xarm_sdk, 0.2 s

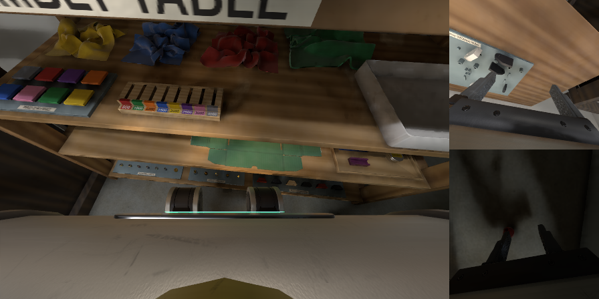R 68 -468 68, 1 -25 -97, -99 -13 2, 56. L 381 342 983, 44 16 -88, -19 98 8, 110. Base. Head 0 62. Camera 104 0 868, 47 0 -88, 0 -100 0
right.set_servo_cartesian([67.5, -468.4, 68.2, 178.5, -14.2, -82.3])
right.set_gripper_position(430)
left.set_servo_cartesian([380.5, 342.0, 982.9, 174.9, 27.7, -171.4])
left.set_gripper_position(850)
base.move(0.0, 0.0, 0.0)
head.move(-0.1, 61.9)

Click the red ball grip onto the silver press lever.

right.set_servo_cartesian([85.2, -459.1, 65.1, 179.3, -15.8, -80.5])
left.set_servo_cartesian([380.7, 342.3, 982.5, 174.9, 27.7, -171.4])
